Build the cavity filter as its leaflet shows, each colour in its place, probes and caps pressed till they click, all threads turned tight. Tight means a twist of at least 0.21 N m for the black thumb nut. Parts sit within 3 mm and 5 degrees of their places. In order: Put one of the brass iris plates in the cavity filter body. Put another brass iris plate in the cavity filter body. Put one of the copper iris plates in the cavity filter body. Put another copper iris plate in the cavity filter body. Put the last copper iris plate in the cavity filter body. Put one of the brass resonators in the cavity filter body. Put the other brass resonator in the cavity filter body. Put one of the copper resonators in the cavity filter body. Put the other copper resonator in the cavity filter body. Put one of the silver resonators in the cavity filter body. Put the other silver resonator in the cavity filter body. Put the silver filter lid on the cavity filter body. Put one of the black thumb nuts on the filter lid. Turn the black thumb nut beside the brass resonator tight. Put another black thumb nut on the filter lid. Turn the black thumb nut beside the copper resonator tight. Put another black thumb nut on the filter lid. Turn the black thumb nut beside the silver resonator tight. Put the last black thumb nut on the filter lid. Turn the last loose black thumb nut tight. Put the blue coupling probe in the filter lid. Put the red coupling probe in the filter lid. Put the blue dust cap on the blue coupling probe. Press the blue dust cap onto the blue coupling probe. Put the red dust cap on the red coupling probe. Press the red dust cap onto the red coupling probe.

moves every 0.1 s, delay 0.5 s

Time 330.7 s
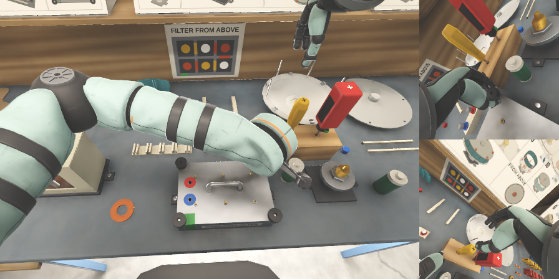C554 R535552332500600500514500599041t512513604i520566605m506566605e602522287 L528610314499600500458499409020t513477604i520445605m505444605e444556305 E497546

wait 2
L498499499499523500500
L498499499499546500500
L498499499499553499500
L498499499500550498500t499492498i499503499m501505498
L499498500500531498500t500497500i500501500m500502500
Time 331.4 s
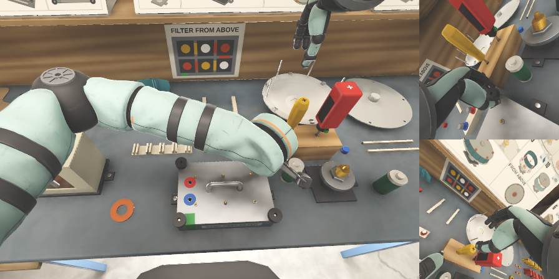C554 R535552332500600500514500599041t512513604i520566605m506566605e602522287 L528610314499600500458499409020t513477604i520445605m505444605e444556305 E497546

Lt500501500i500499500m500499500
L499498500500502500500t500501500
Lt499501500i500498500m500498500
L499499499t499502500i500497500m500497500
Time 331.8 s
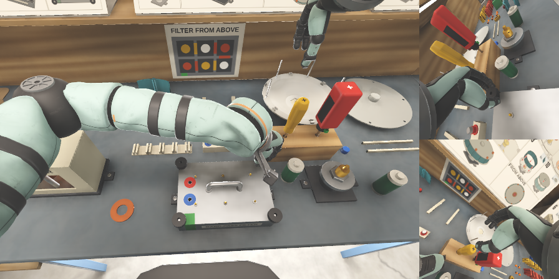C554 R535552332500600500514500599041t512513604i520566605m506566605e602522287 L528610313498600499417498445020t513477604i520445605m505444605e435560305 E497546

Lt499506500i500494500m500494500
Lt499509499i500492500m500493500
Lt500507499m500494500
Lt500503500
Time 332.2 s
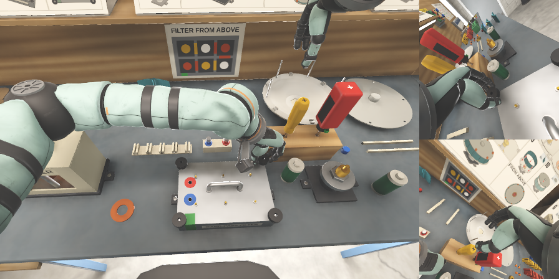C554 R535552332500600500514500599041t512513604i520566605m506566605e602522287 L528610314499600499405499470023t514479605i520444605m505443605e432561305 E497546

Li500498500
hold
hold
hold
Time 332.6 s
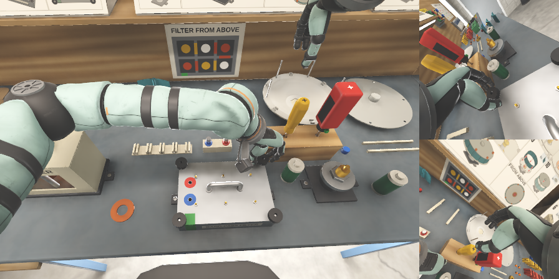C554 R535552332500600500514500599041t512513604i520566605m506566605e602522286 L528610314499600499405499470033t513484605i520439605m505438605e432561304 E497546

L494499497
L489500494501500499500
L492500487
L496499481
L493499481
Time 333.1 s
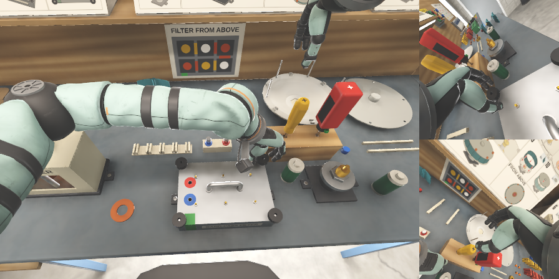C554 R535552332500600500514500599041t512513604i520566605m506566605e602522287 L528610314499600499405499470040t513487605i520435605m505434605e432561305 E497546

L487499486m501506499
L482499496m501508499
L480499506m500509499
L483499516m499509499
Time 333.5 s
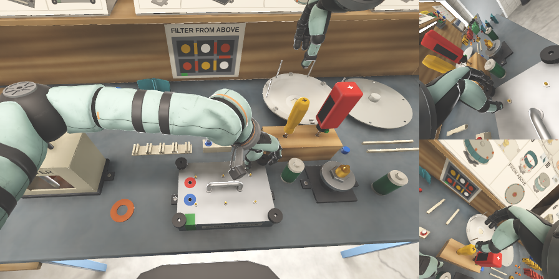C554 R535552332500600500514500599041t512513604i520566605m506566605e602522286 L525610310500600500405500469042t513487605i520434605m504430606e429562304 E497546

L489499523m497506499
L499501524m498501500
L508501520500499501500m498499501
L514500511m500496501
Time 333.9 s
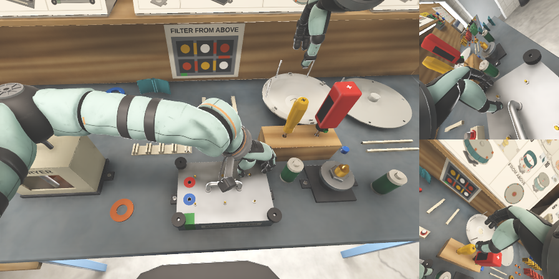C554 R535552332500600500514500599041t512513604i520566605m506566605e601522287 L520610307501600500405501470042t513487605i520434605m508431605e424562304 E497546

L517500501i500492501
L518500490i501491501
L515499481i502491501m500498500
L509498474i502494501
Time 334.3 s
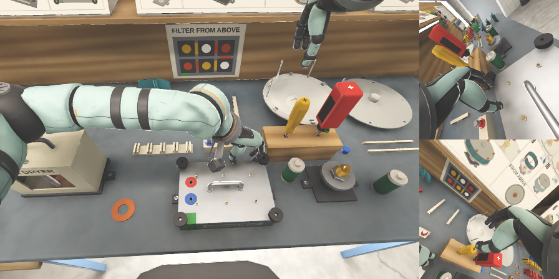C554 R535552332500600500514500599041t512513604i520566605m506566605e603523287 L517610315501600500405501470035t513487605i520440604m505439604e421561303 E497546

L502498474i502500500
L494499479i500503500
L486499487i500505500m501506500
L482499497i500504500m500507499
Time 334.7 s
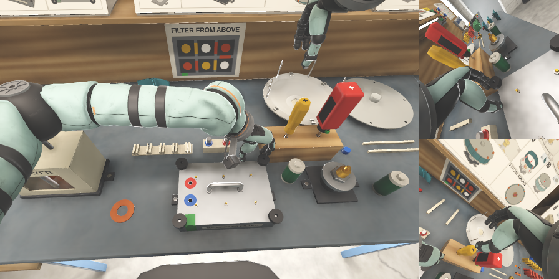C554 R535552331500600500514500599041t512513604i520566605m506566605e602522286 L523610315500600500405500469040t513487605i518431605m505437605e427561303 E497546

L480499507m500508499
L484499516
L490500523m498505499
L499501524m498500500
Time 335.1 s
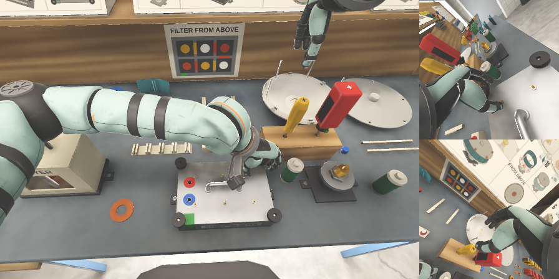C554 R535552332500600500514500599041t512513604i520566605m506566605e602522287 L523610307500600500405500469044t513487605i520431606m506429606e427561304 E497546

L507501520m498499501
L514500511m499497501
L518500502i500492501m500497501
L518499490i501491500m500497500
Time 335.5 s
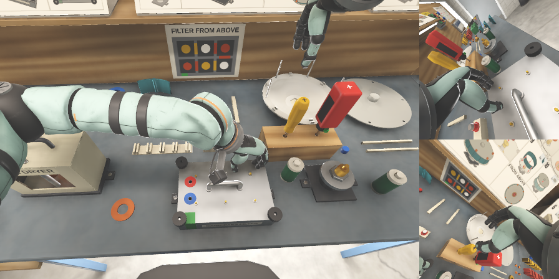C554 R535552332500600500514500599041t512513604i520566605m506566605e602523288 L517610311500600500405501470038t513487605i520434606m507439604e421561304 E497546

L515499481i501491500
L509499474i502495500m500499500
L502498474i502501500
L494498479i501503500
